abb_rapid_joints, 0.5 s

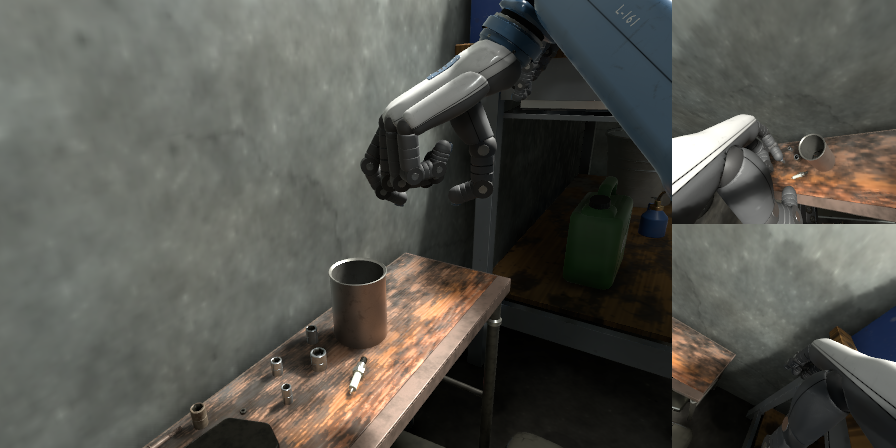R joints 78 55 -90 121 -136 73 -106, 693 -214 807, 0 0 -100, 100 0 0, 136, tips 21 -15 175, 30 148 177, 6 149 178, -18 150 173, -40 147 146. L joints 28 27 -34 113 3 -107 68, 703 234 717, 0 0 -100, -81 -59 0, 30, tips 23 -30 157, 23 -102 158, 9 -62 105, -14 -57 93, -31 -56 84. Torso joints 256. Camera 419 692 909, 65 -66 -37, -73 -68 -7
T_ROB_R: MoveAbsJ [78.4,54.9,-89.6,121.2,-136.0,72.7,-106.4], vmax, fine, tool0;
T_ROB_R: g_MoveTo 136.3;
T_ROB_R: Set_thumb [21.2,-15.5,175.3];
T_ROB_R: Set_index [29.9,148.4,177.0];
T_ROB_R: Set_middle [5.6,149.1,178.0];
T_ROB_R: Set_ring [-17.8,149.7,172.7];
T_ROB_R: Set_little [-39.9,147.0,145.9];
T_ROB_L: MoveAbsJ [27.9,27.0,-34.5,113.4,3.3,-106.9,67.6], vmax, fine, tool0;
T_ROB_L: g_MoveTo 30.3;
T_ROB_L: Set_thumb [23.0,-30.5,156.5];
T_ROB_L: Set_index [23.2,-102.0,157.9];
T_ROB_L: Set_middle [8.7,-62.2,105.4];
T_ROB_L: Set_ring [-13.9,-56.7,93.4];
T_ROB_L: Set_little [-30.6,-55.7,84.2];
Set_torso [256.2];

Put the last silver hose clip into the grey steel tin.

Stop;
